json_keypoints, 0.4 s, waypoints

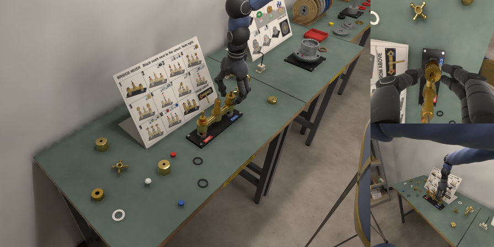R 595 -406 113, 0 0 -100, -98 21 0, 41, tips 0 -32 177, 15 31 178, -15 31 178. Camera 313 507 844, 34 -64 -69, -88 -47 0
{"arm": {"points": [594.4, -406.5, 232.9, 624.1, -412.4, 112.9, 564.9, -399.4, 112.9], "thumb": [0.0, -32.4, 176.7], "index": [15.2, 30.6, 178.0], "middle": [-15.2, 30.9, 178.3]}}

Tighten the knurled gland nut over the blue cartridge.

{"arm": {"points": [594.3, -404.7, 233.1, 620.2, -388.3, 113.3, 569.8, -420.3, 112.9], "thumb": [0.0, -32.4, 176.6], "index": [15.2, 29.1, 177.9], "middle": [-15.2, 31.4, 178.2]}}
